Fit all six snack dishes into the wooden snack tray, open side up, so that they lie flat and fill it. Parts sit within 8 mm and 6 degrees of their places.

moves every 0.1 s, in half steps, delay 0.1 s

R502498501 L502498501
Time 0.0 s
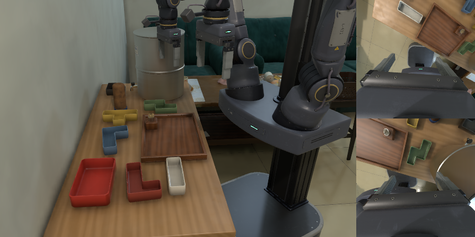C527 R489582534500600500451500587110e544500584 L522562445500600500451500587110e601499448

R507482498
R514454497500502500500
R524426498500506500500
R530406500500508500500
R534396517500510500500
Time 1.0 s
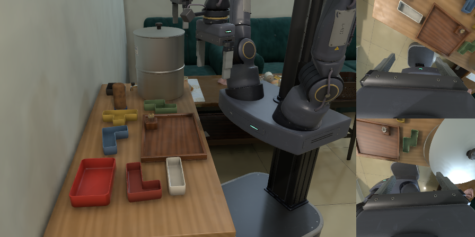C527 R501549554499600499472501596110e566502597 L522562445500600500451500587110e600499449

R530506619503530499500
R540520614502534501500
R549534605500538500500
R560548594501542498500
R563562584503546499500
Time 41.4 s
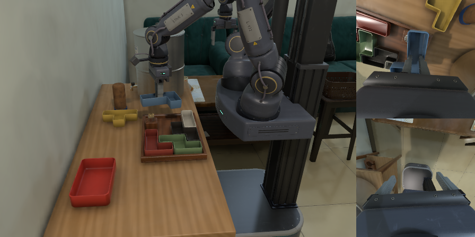C527 R557592650500600499595500530110e613510601 L483612506499600500477500597018e536505477

L504532501501520498500
hold
hold
hold
hold
L503504499
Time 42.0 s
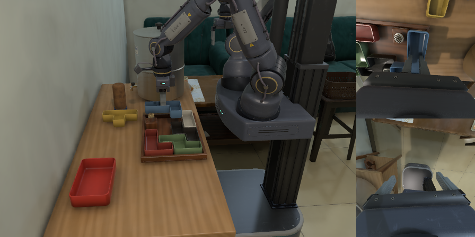C527 R557592650500600499595500530110e613510601 L484618507500600500490500600018e533506478

L503512499
L500522500
L500526500
L503530499
L505530498
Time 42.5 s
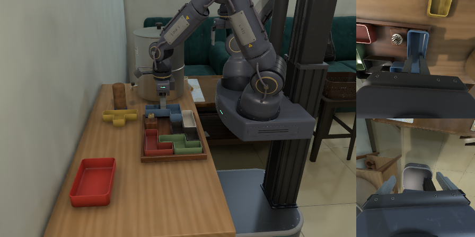C527 R557592650500600499595500530110e613510601 L484623507500600500490500599018e529508479

L503526499
L501518498499502502500
L503510499
hold
hold
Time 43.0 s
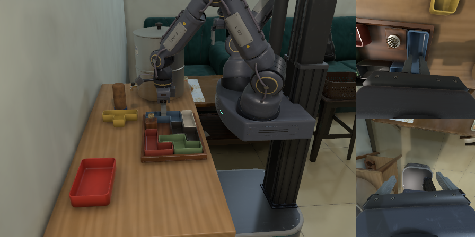C527 R557592650500600499595500530110e613510601 L484629507500600500491500600018e527510480

hold
L500498500500500500491
hold
hold
hold
L501500498
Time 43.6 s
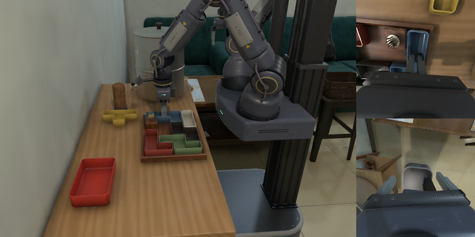C527 R557592650500600499595500530110e613510601 L484629507500600500491500600007e527510480

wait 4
L502472501500494500500
L498444499500484500503
L482436498500464500503
L464444493500442500503
L441460492500430500503
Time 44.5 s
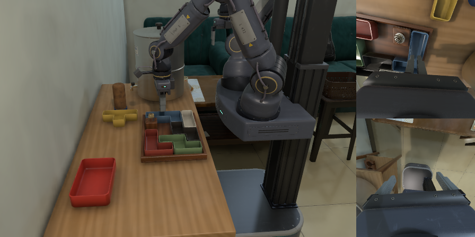C527 R557592650500600499595500530110e613510601 L481618506500600500471500596008e533506480

L427476491500426500496
L423490489500426500500
L421496489500426500500
L419500488500426500500
L421502489499426502500
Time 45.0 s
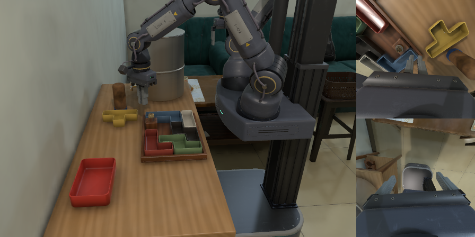C527 R557592650500600500595500530110e613510601 L460613504501600500415501553003e522513488

L427508491499430502500
L433514491501436503500e453542517
L452520491501448503500e462536510
L470522494499460502500
L488514498500480500500
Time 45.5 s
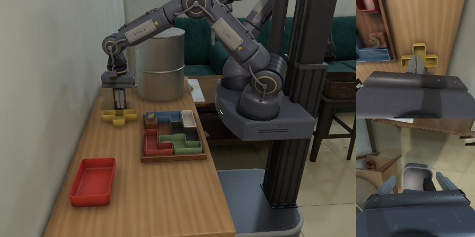C527 R556592650500600500595500530110e613510601 L443617502500600500400500497003e511523494

L496504499500494500500
hold
hold
L503516499
L502534501
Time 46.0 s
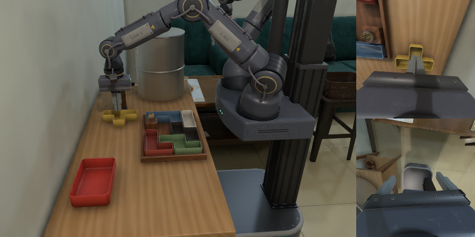C527 R557592650500600499595500530110e613510601 L441619502500600500400500491003e510525494

L500544500
L501544498
L503534499
L503520499501500503517
L503510499
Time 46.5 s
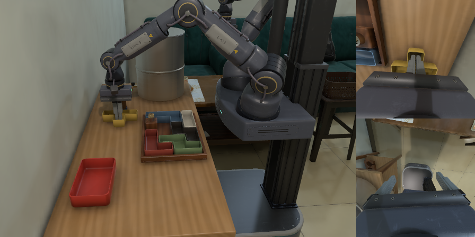C527 R557592650500600499595500530110e613510601 L441630502500600500400500491003e507529495

L502502501500500500500
hold
hold
L501498498
hold
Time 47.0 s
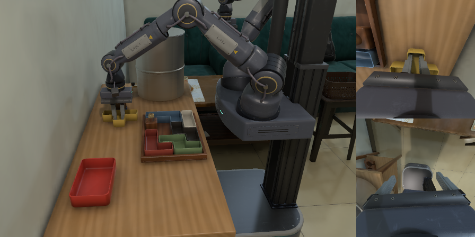C527 R557592650500600499595500530110e613510601 L441631502500600500400500491018e507529495

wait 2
L503472499
L505444498500504500500
L519426490500522500500
L533426480500540500500
L544436471500556500500
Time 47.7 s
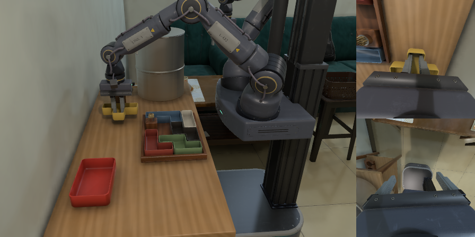C527 R557592650500600499595500530110e613510601 L444619500500600500400500502018e513521491

L554456468500566500500
L556474467500570500500
L557486472500568500500
L561494473500568500500
L564498474500568500500
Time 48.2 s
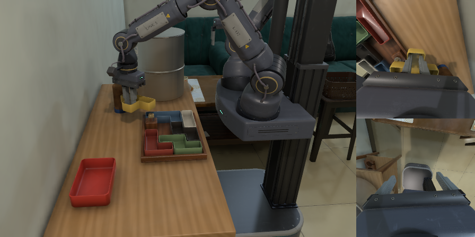C527 R557592650500600499595500530110e613510601 L458610492499600500421500561018e526511479

L563502474501568498500
L558504474501568498500
L548508473500566500500
L535514474500558500500
L520528480500542500500
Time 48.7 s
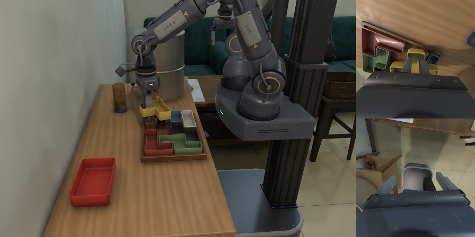C527 R557592650500600499595500530110e613510601 L473612485499600500472500596018e535507470

L508538488500528500500
L504526495
L503506499501504498500
hold
hold
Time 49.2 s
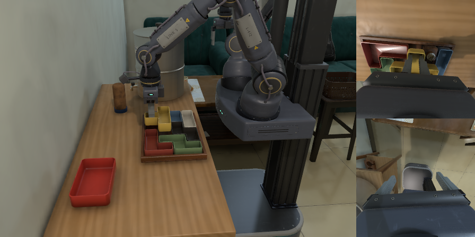C527 R557592650500600499595500530110e613510601 L475618482500600500491500600018e533509468

hold
hold
L500500500
hold
hold
L500498500
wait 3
L502506501
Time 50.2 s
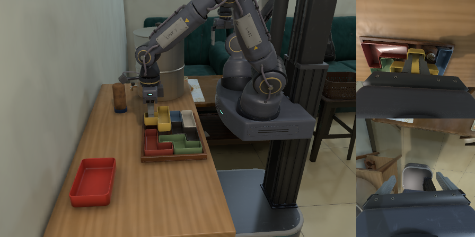C527 R557592650500600500595500530110e613510601 L475618483500600500490500600018e533509468

L502512501
L503520499
L503526499
L503530499
L503532499
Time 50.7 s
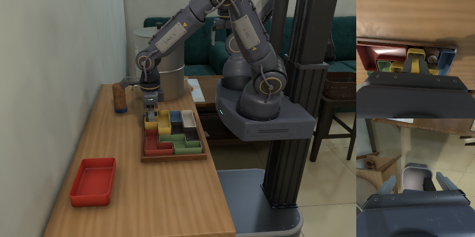C527 R557592650500600499595500530110e613510601 L475625483500600500490500600018e529511469

L500524500
L502518501
L503508499
L501502498
hold
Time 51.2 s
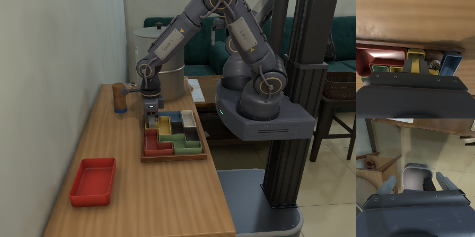C527 R557592650500600499595500530110e613510601 L475629483500600500490500600018e526513469

hold
L502500501499500502491
hold
L502500501500500500500
hold
hold
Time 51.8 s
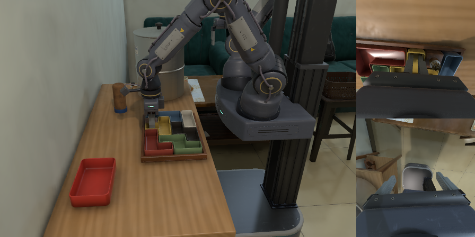C527 R557592650500600499595500530110e613510601 L475629483500600500490500600007e526513469

hold
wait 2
L500474500
L503448499500500500540
L511426500500500500540
L521416501500500500540
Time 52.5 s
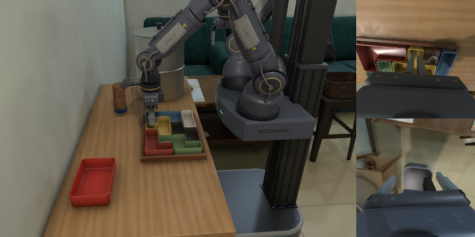C527 R557592650500600500595500530110e613510601 L476620483500600500490500600007e533509469

L539412503500500500540
L556414505500500500540
L562422505500500500540
L562430505501500498540
L552446504501500498540
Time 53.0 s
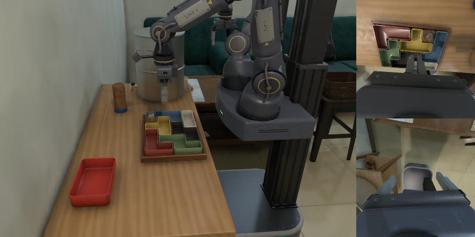C527 R557592650500600499595500530110e613510601 L490597484499600500490500600014e556500465

L540460502500500500540
L521480501501500498532
hold
hold
hold
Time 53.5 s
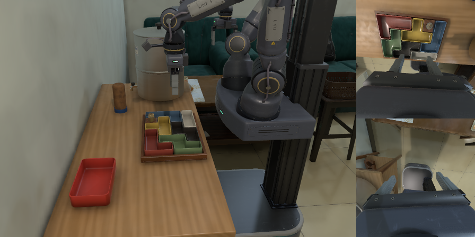C527 R557592650500600500595500530110e613510601 L495592484500600500490500600061e563499464

hold
hold
hold
hold
hold
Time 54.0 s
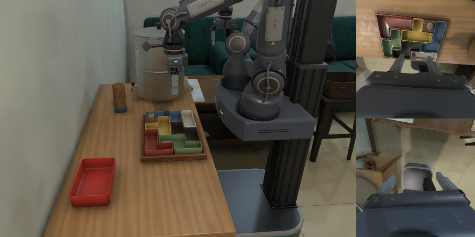C527 R557592650500600500595500530110e613510601 L495592484500600500490500600061e562499464

hold
hold
hold
hold
hold
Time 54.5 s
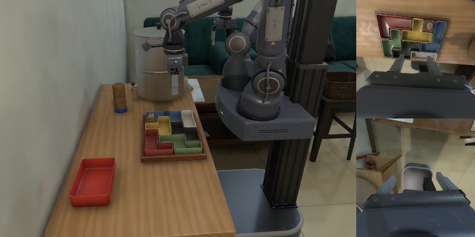C527 R557592650500600500595500530110e613510601 L495592484500600500490500600061e562499464

done
